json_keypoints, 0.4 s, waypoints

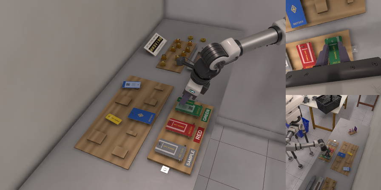R 717 -51 58, 35 6 -94, 16 -99 0, 25. Camera 463 538 689, 44 -58 -69, -82 -56 -5
{"arm": {"points": [675.7, -58.0, 170.9, 713.4, -28.9, 58.5, 720.7, -73.6, 58.5]}}

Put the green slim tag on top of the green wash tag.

{"arm": {"points": [676.4, -57.0, 163.3, 714.3, -29.5, 50.8, 721.1, -71.3, 50.8]}}
